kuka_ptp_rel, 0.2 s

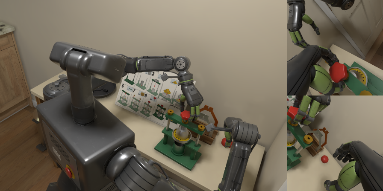R joints 38 36 -2 116 58 -96 -6, 498 -250 275, 21 5 -98, 80 56 20, 62, tips 15 8 124, 21 85 125, 4 85 125, -13 86 122, -28 88 109. L joints 87 14 -73 74 108 -77 -43, 486 -57 266, 0 0 -100, 21 98 0, 47, tips 15 -16 124, 24 -78 125, 7 -78 125, -10 -43 56, -22 -42 51. Torso joints 466. Base. Camera -222 -473 977, 56 55 -62, 73 -68 7

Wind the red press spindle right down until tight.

R: GRIP(61.9)
L: PTP_REL {A1 -0.05, A2 0.96, A3 -0.29, A4 1.77, A5 -1.08, A6 1.48, A7 3.18}
L: GRIP(52.9)
L: SET_thumb({thumb_x -0.1, thumb_y 7.1, thumb_z 0.3})
L: SET_index({index_x 0.2, index_y -5.3, index_z 0.1})
L: SET_middle({middle_x 0.1, middle_y -5.3, middle_z 0.3})
